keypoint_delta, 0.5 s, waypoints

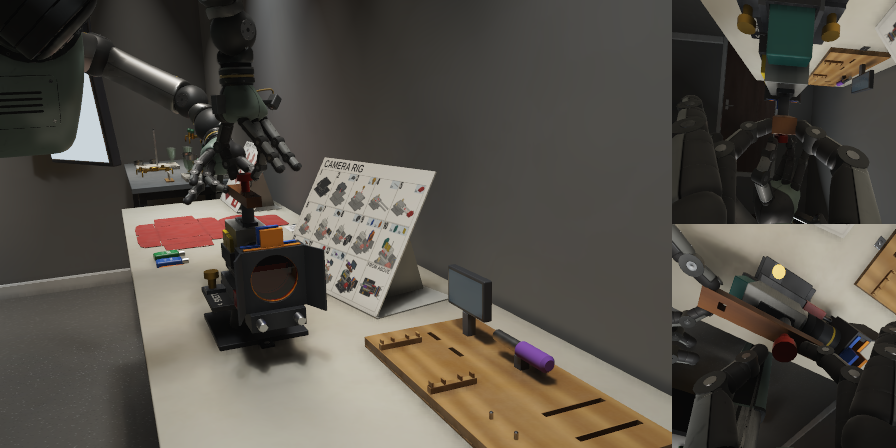R -167 128 1069, 0 100 -1, 81 0 -58, 33, tips 0 -27 145, 23 100 132, 0 25 146, -23 103 129. L -205 169 1170, 30 46 -83, 94 0 34, 19, tips 0 19 144, 23 -89 140, 0 -17 146, -23 -78 145. Base. Camera 406, -1 21 98, 100 5 0

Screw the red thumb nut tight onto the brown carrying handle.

R500500500499499449502500551t500500500i500503497m500499500r500500500 L500500500487500495515500505t500468483i500500500m500546470r500500500 B500500500
